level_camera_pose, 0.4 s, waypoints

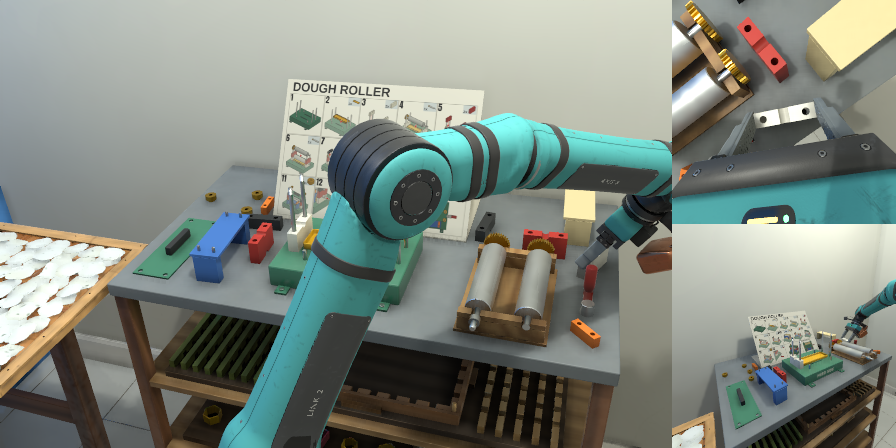R 434 695 1051, -36 86 35, 69 0 72, 79. Base. Camera 737, -3 50 86, 100 5 0
R608674513464586535569500572079 B500500500

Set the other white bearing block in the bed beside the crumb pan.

R600656513462586533565500576068
